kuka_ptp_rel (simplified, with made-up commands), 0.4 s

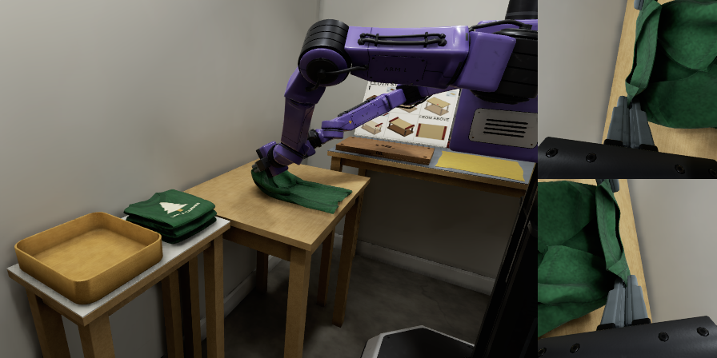R joints 68 41 81 90 0 27 -5, 655 -103 820, 76 41 -50, 55 0 84, 4. L joints 97 17 39 86 -19 34 51, 656 43 817, 76 -41 -50, -55 0 -84, 4. Torso joints 736. Base. Camera 127 920 1149, 46 -82 -34, -87 -50 4

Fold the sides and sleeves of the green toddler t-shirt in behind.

R: PTP_REL {A1 -1.37, A2 -1.32, A3 1.01, A4 -2.41, A5 -1.50, A6 -0.78, A7 1.06}
R: GRIP(4.9)
L: PTP_REL {A1 -1.92, A2 -0.46, A3 0.70, A4 -2.68, A5 -1.37, A6 -0.79, A7 0.75}
L: GRIP(4.9)
